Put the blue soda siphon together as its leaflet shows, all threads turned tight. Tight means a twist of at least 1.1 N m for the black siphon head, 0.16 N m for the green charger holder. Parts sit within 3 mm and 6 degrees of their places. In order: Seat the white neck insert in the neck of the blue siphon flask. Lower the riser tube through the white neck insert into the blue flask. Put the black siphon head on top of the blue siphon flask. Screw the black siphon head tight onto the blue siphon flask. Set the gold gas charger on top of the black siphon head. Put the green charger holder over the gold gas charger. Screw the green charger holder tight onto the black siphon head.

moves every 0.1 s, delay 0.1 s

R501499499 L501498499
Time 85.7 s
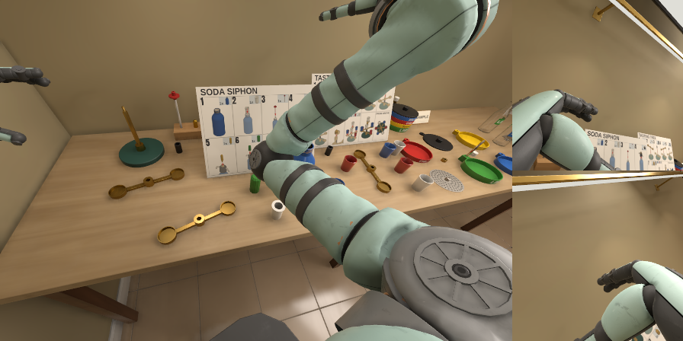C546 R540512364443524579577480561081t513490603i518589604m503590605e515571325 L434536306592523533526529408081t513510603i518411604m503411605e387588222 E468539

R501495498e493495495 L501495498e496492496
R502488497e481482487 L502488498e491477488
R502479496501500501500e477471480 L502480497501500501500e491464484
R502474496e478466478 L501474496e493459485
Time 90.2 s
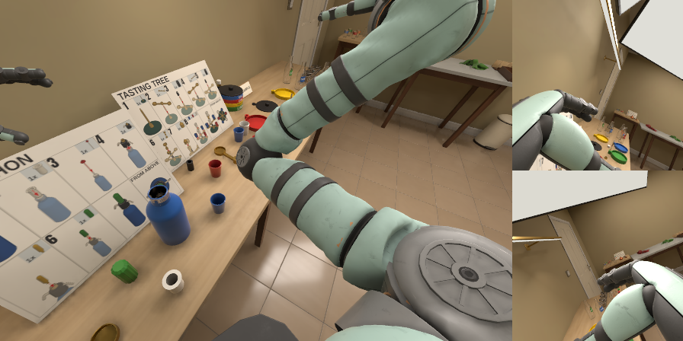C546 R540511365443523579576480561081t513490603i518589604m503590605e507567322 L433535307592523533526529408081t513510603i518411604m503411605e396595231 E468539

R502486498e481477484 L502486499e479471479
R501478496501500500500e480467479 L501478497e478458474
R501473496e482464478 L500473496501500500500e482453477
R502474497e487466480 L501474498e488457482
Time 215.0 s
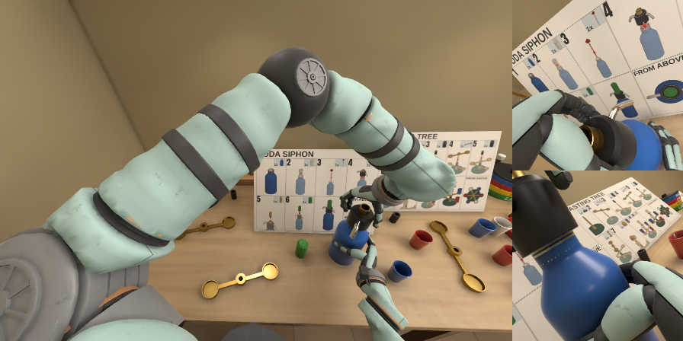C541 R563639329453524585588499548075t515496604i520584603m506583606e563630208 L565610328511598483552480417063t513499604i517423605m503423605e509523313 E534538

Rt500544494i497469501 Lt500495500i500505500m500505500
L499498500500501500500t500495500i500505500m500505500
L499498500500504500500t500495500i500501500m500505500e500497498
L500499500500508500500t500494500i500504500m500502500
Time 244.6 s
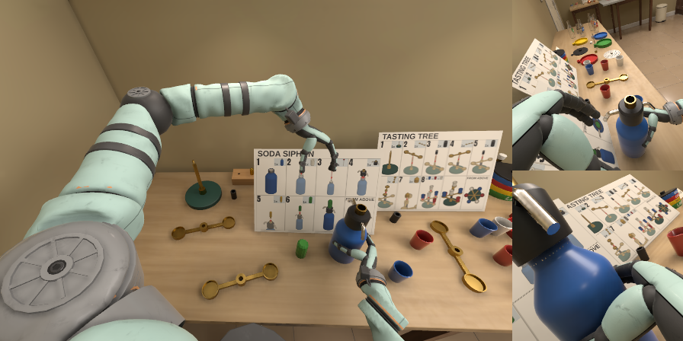C542 R563640329453524585588501548076t514496604i519584604m505585605e564630207 L535584348502587450403490478071t513503604i518419605m503419605e442542341 E534538

L465492527494474495500
L464495528495474495500
L464498529495474495500
L464501530496475495500e471495483
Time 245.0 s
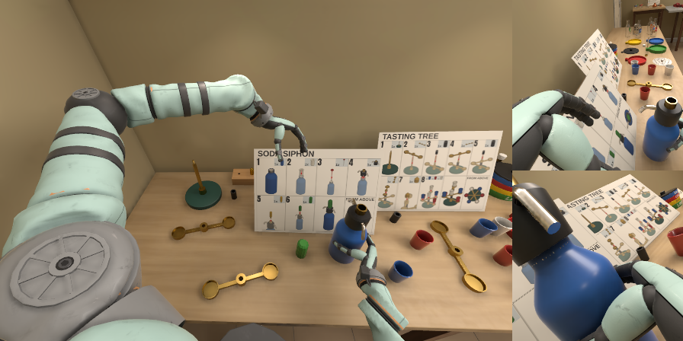C542 R564640329453524585588501548076t514496604i519584604m505585605e564630207 L520581360530581449420492441071t513503604i518419605m503419605e423540335 E534538

L464506532497475494500e476494484
Rt498549492 L465512533497475494500
L466517534498476494500
L468523534499478494500
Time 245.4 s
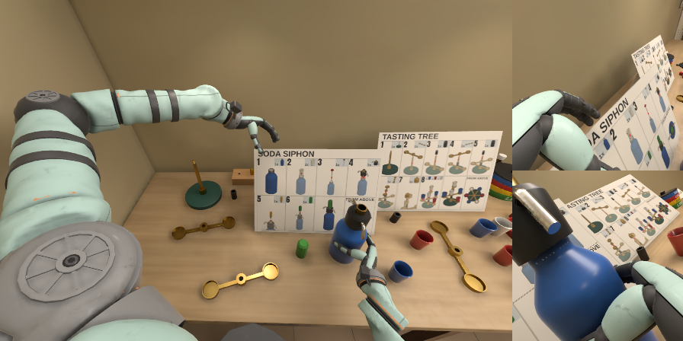C541 R564640329453524585588501548076t514496604i519585604m505585605e564630207 L504584375555574461448494415071t513503604i518419605m503419605e412538328 E534538

L471528533500478494500
L474534533500479495500
L477538532500481495500
L480543530501482495500
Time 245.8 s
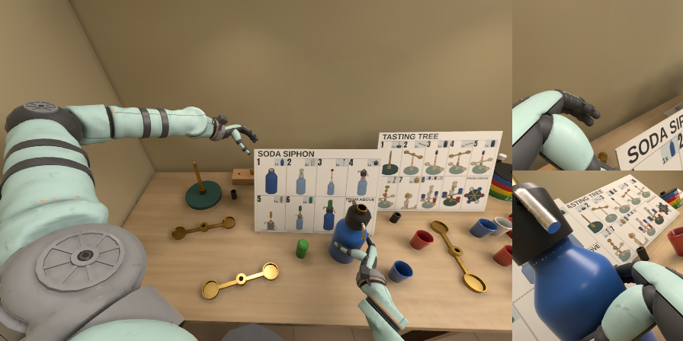C541 R564640329453524585588501548076t514496604i519584604m505585605e564630207 L492597392571567481478496403071t513503604i518419605m503419605e408542326 E534538

L483547529502483496500
L486549527502484496500
L490552525502484496500
L495550522502485496500
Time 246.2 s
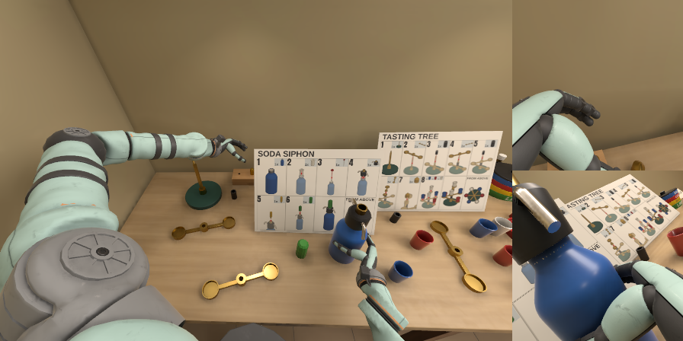C541 R564640329453524585588501548076t514497604i519585603m505585605e564630207 L484617406578562501503498400071t513503604i518419605m503419605e411558329 E534538

L500544517502487497500
L503534511501489498500
L505521505501492499500
L505509501501496499500
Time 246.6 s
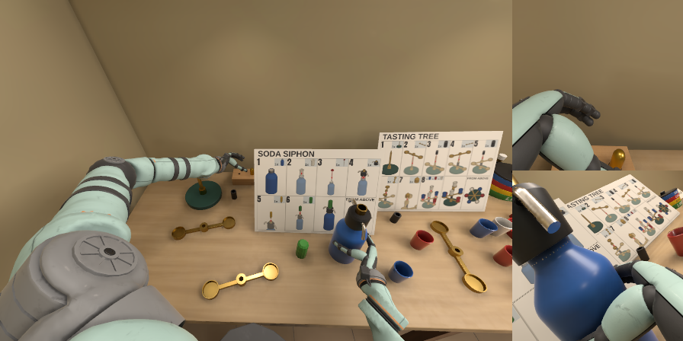C542 R564640329453524585588501548076t514496604i519584604m505585605e564630207 L482635414580558516521499402071t513503604i518419605m503419605e418575330 E534538

L503502499
hold
hold
Rt499549493
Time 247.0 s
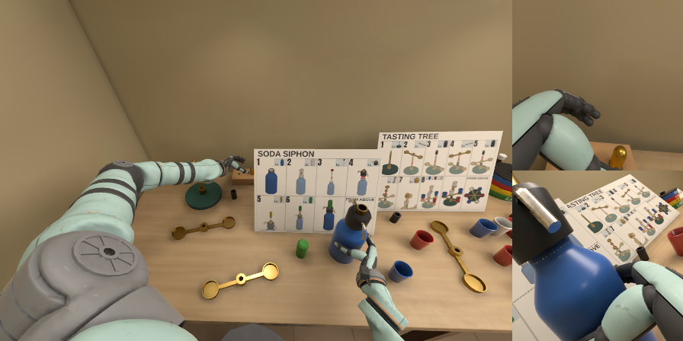C541 R564640329453524585588501548076t514497604i519585603m505585605e564630207 L483639415579557521526499404071t513503604i518419605m503419605e420577331 E534538

hold
hold
L503498498
hold
hold
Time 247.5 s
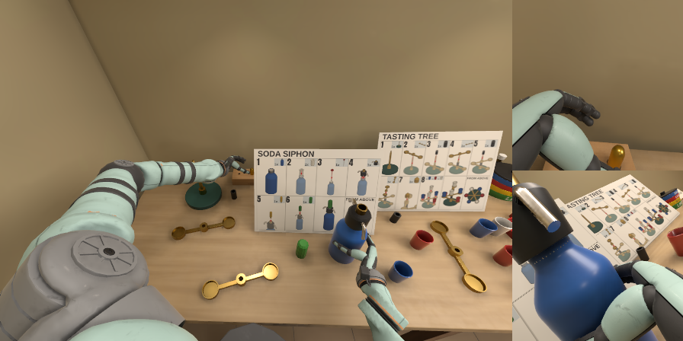C542 R564640329453524585588501548076t515496604i519585603m505585605e564630207 L483639415579557521526499404071t513503604i518419605m503419605e420577331 E534538

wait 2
Li500499500m500503500
Lt500503500i498497500m500516495
Lt500506500i497494499m501536481
Lt500507499i496494498m501538466
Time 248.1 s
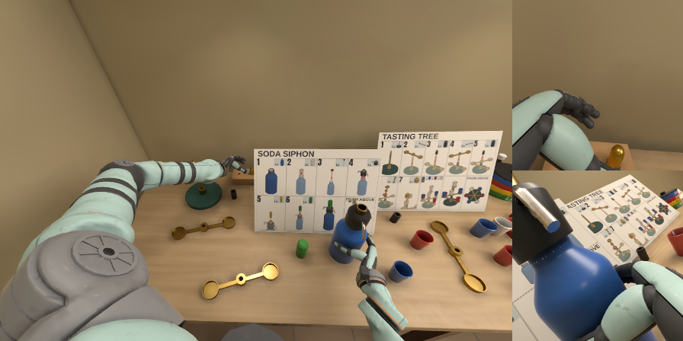C542 R564640329453524585588501548076t515496604i519585603m505585605e564630207 L484639415579557521526499404069t513504604i517416605m503429603e420577331 E534538

Lt500505499i497496499m501527466
hold
Li499499500
Lm501501495
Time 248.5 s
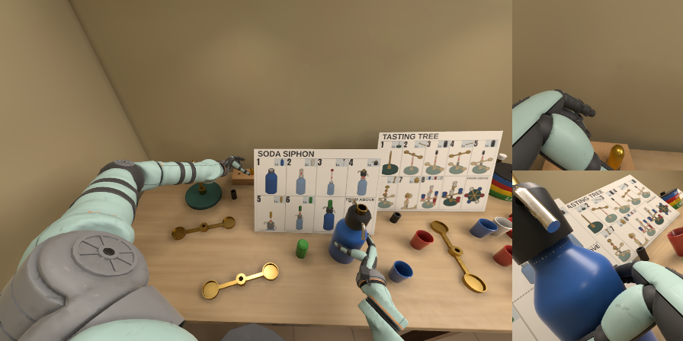C542 R564640329454524585588501548076t515496604i519585604m505585605e564630207 L484639415579557521526499404060t513510603i513411604m505463567e420577331 E534538

Lt500495501i500502500m500500496
L503501499t500488501i500507501m500500497
L506506500t500484501i500511501
L510512502501499500500t500487500i500515501
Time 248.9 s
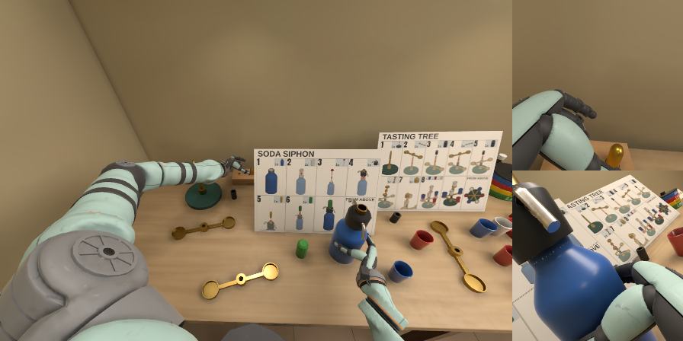C542 R564640329454524585588501548076t515496604i519585604m505585605e564630207 L484640415579557521526499403050t513503604i513416605m505463563e421577331 E534538

L512517503t500488500i500514501
L510515502t500487500i500513500
L507508501t500492500i500511500
L503502500i500504500
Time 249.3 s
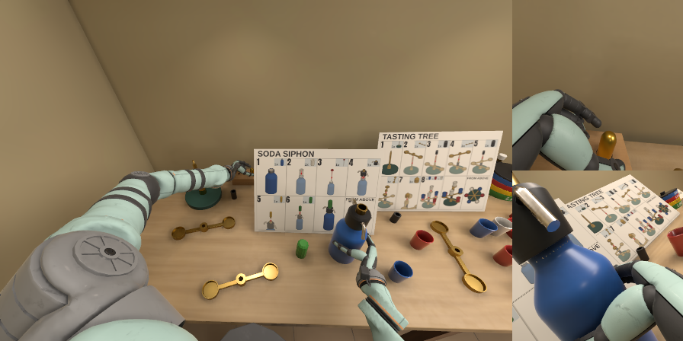C542 R564640329453524585588501548076t515496604i519585603m505585605e564630207 L489647417579557522527500404026t513487605i513433605m505463563e427586331 E534538

Lt500498500i500504500
L500498498t500501500
Lt501484497i501519496m500500498
Lt500497500i500503500m501500500
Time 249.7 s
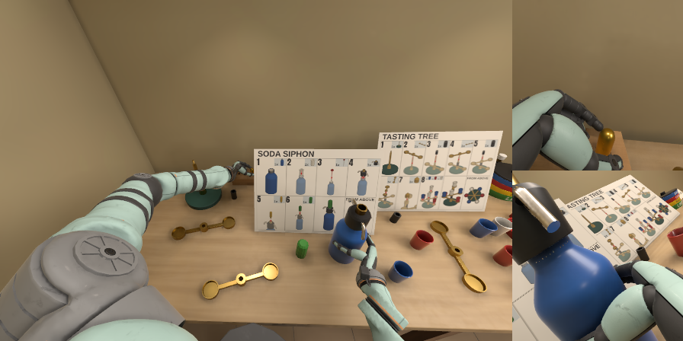C542 R564640329454524585588501548076t514496604i519585604m505585605e564630207 L489648417579557522527500404021t513485604i513438605m505463562e428587330 E534538

Lt500496500i500504500
Lt499499501i499500501m500500501
hold
Lt500496500i500504500
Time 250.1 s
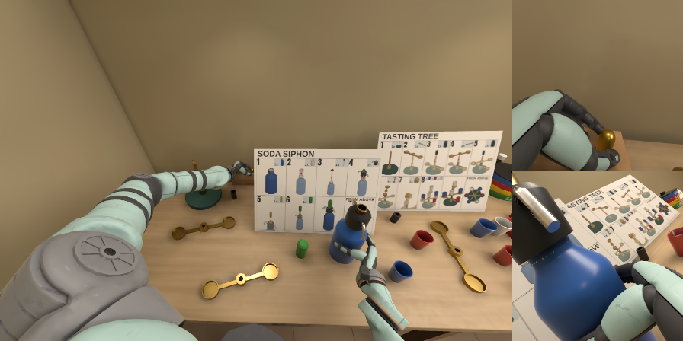C542 R564640329454524585588501548076t515496604i519585604m505585605e564630207 L489648417579557522527500404011t513478604i513445605m506464562e428587330 E534538

Lt500495500i500504500
Lt500495500i500504500
Lt501496499i501504499
Lt501492497i502509497m500500498
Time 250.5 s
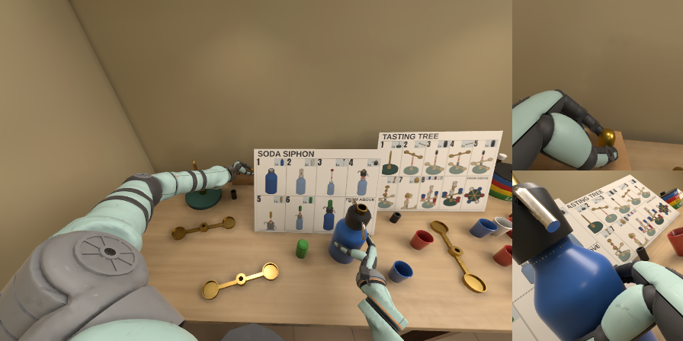C542 R564640329454524585588501548076t515496604i519585603m505585605e564630207 L489648417579557522527500404006t513475605i513447606m505464562e428587330 E534538

Lt501487496i502513495m500500497
hold
Lt501487496m500500497
Li502512496
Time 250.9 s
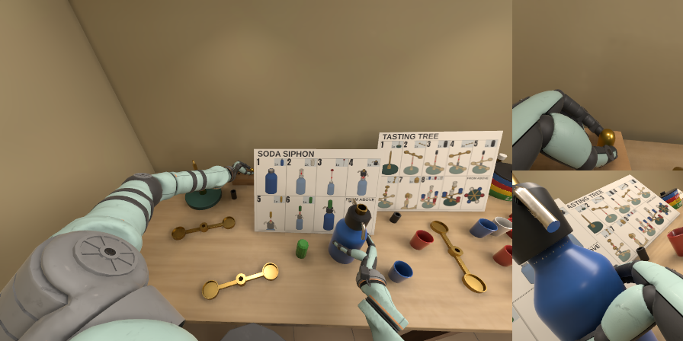C542 R564640329454524585588501548076t515496604i519585604m505585605e564630207 L489648417579557522527500404005t513474604i513449605m505463559e428587330 E534538

Lm500500497
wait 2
Lm500500497
L500497499
L501494499
L501487499
L501479499m500499499
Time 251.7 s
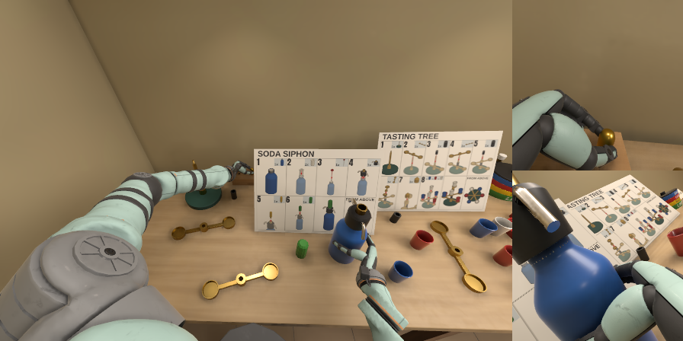C542 R564640329454524585588501548076t515496604i519585603m505585605e564630207 L489647417579557522527500404005t513474604i513449605m505463554e428586331 E534538

L501470499500502500500
L502459498500507500500
L507452496500512500500
L515449494500516500500
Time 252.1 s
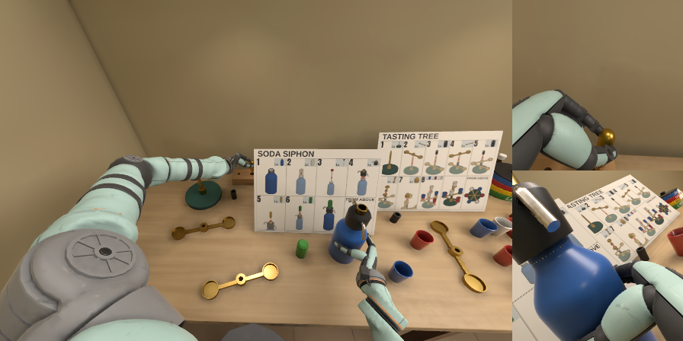C542 R564640329453524585588501548076t515496604i519584604m505585605e564630207 L490635417580557519523500403005t513474604i513449605m505462553e424574334 E534538

L523449491500518500500
L530450488500518500500
L534453484500517500500
L536455482500516500500
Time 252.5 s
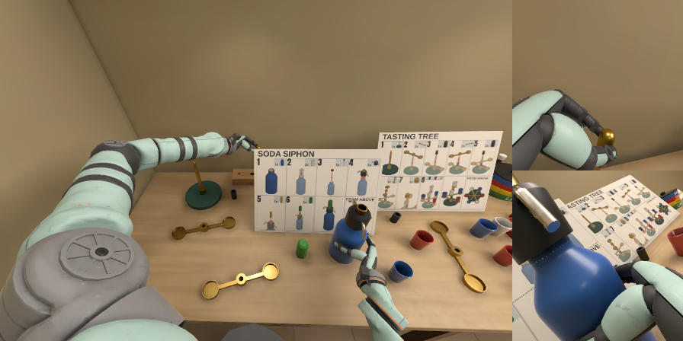C542 R564640329454524585588500548076t515496604i519585604m505585605e564630207 L497616414582557501501500400005t513474604i513449605m505462553e422565335 E534538

L536457480500515500500
L538459477500515500500
L539462474500515500500
L540464472500515500500
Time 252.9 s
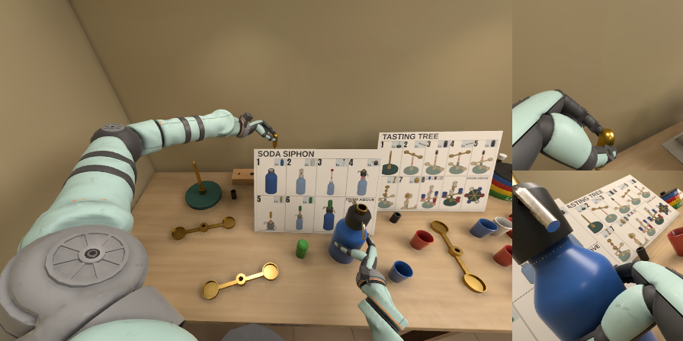C542 R564640329454524585588501548076t515496604i519585603m505585605e564630207 L515595404579557479475500403005t513474604i513449605m505462553e425557337 E534538

L539467470500515500500
L539470467500515500500
L539472464500514499500e520491506
L539476461500514499500e520491505
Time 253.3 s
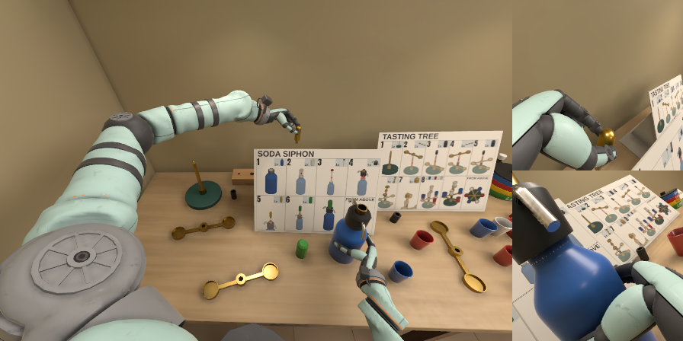C542 R564640329454524585588501548076t515496604i519584604m505585605e563630207 L532581390572558462453500412005t513474604i513449605m505462553e433553340 E534538

L537480458500515500500
L535484456500515500500
L534488454500514500500
L531494450500514500500
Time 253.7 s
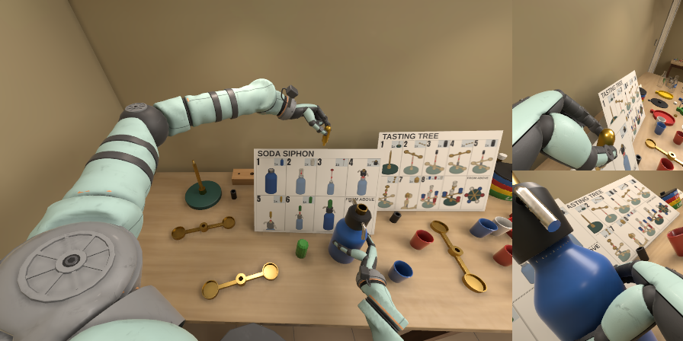C542 R564640329454524585588501548076t515496604i519585604m505585605e563630207 L549573372562558447435500424005t513474604i513449605m505462553e441549342 E534538

L527501448500515500500
L524507448500514500500e520505502
L519514449500514500500e517508501
L514520453499513499500e515514501
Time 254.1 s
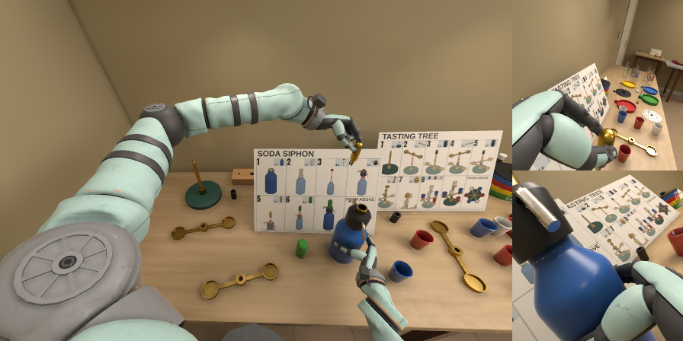C542 R563640329454524585588501548076t515496604i519585603m505585605e563630207 L561574349549558435420500440005t513474604i513449605m505462553e450550343 E534538

Rt498548492i498471501 L509523460499511500500e512517500
L504521471500509500500e508519499
L501517482500507500500e507516499
L500512491500505500500e505511499
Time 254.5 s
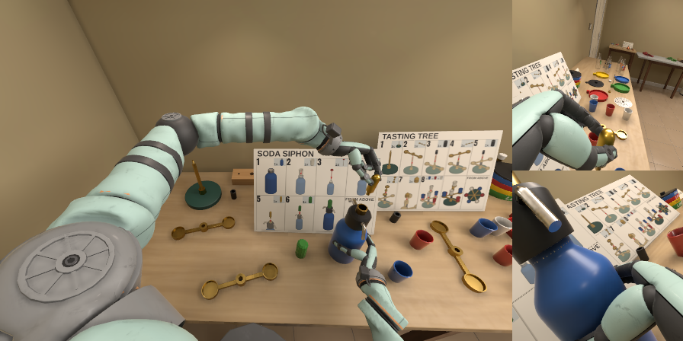C542 R563640329454524585588501548076t515496604i518585604m505585605e563630207 L565583332537557427411500455005t513474604i513449605m505462553e455557343 E534538

L500506497
L500502499
hold
hold
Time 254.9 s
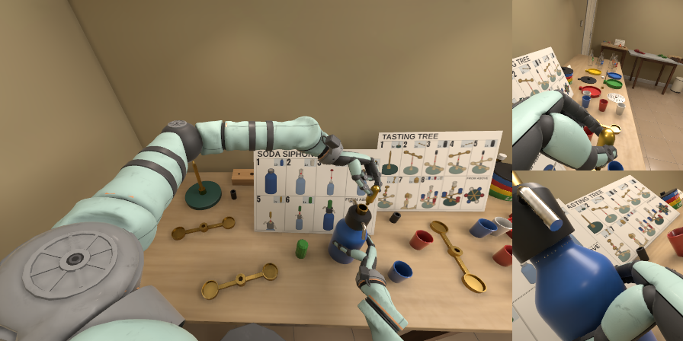C541 R563640329454524585588500548076t515497604i518585603m504586605e563630207 L565588329534557425409500459005t513474604i513449605m505462553e456560343 E534538

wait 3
L499498499
Rt497548493i500471501
hold
L499499500
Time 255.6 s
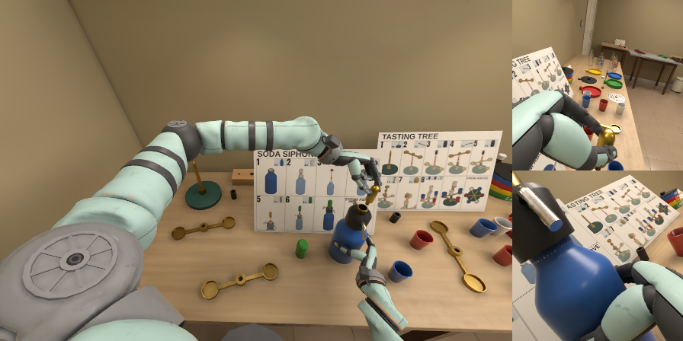C541 R563640329454524585588500548076t515497604i518585604m504585605e563630207 L565588330534557425409500459005t513474604i513449605m505462553e456560343 E534538

hold
hold
L499499498
L497500498
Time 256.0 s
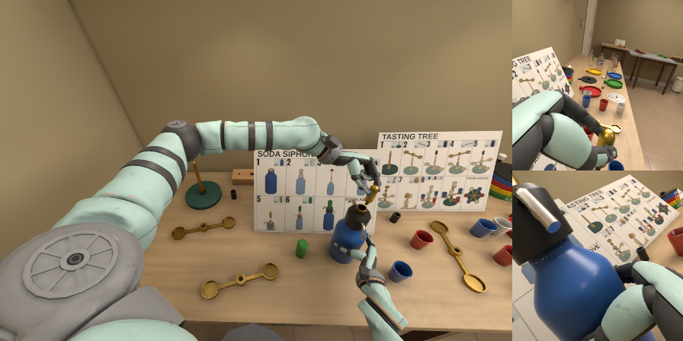C541 R563640329454524585588501548076t514496604i519584604m505585605e563630207 L565588330534557425409500459005t513474604i513449605m505462553e456560343 E534538

L495503499499500500500
L494508499
L496511499499500499500
L499512499
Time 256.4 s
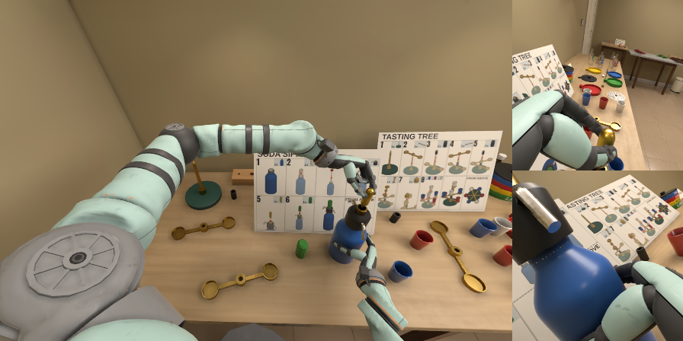C541 R563640329454524585588501548076t514496604i519584604m505585605e563630207 L563591330534556425409500458005t513474604i513449605m505462553e454562343 E534538

L500510498
L500506498
hold
hold
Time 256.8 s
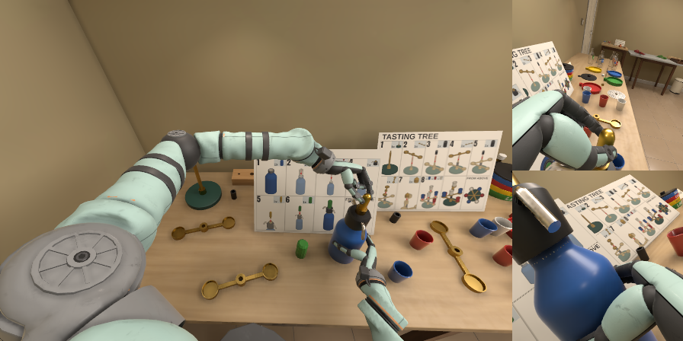C541 R563640329453524585588501548076t514496604i519585604m505585605e563630207 L563595329535556425409500458005t513474604i513449605m505462553e454566342 E534538

hold
Lt501492498i501508498
Lt500499500i500501500
Lt500501500i500499500
Lt500502500i500499500
Lt500502500i500498500
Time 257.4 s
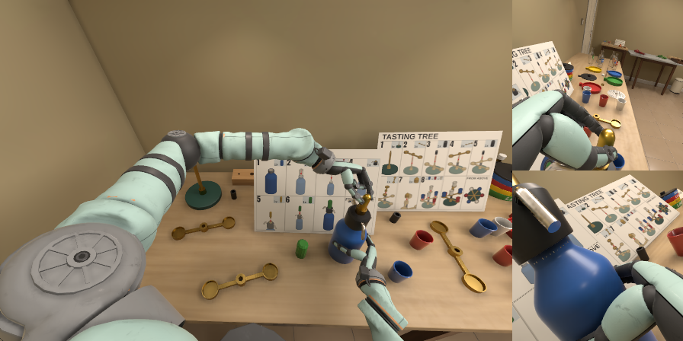C541 R563640329453524585588501548076t514496604i519585604m505585605e563630207 L563595329535556425409500458007t512475604i513447605m505462553e454566342 E534538

Lt500502500i500498500
Lt500507500i500493500m500500502
Rt499549493 Lt500509500i500490500m500502504
Lm500501506
